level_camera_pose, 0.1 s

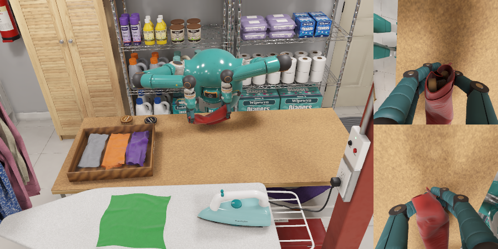R -32 1038 1500, 0 100 0, -18 0 98, 2, tips 0 -16 144, 12 -2 146, -12 8 145. L 167 1039 1546, 0 100 0, 19 0 -98, 8, tips 0 27 145, 12 3 145, -12 1 146. Base. Camera 1102, -3 58 81, 100 5 0
R492759625500600500482500598002t500500500i500500500m500500500 L542760636500600500519500402008t500500500i500500500m500500500 B500500500

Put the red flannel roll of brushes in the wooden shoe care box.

R492755625500600500482500598000t500505498i500495498m500499500 L542756636500600500519500402006t500499500m500501500
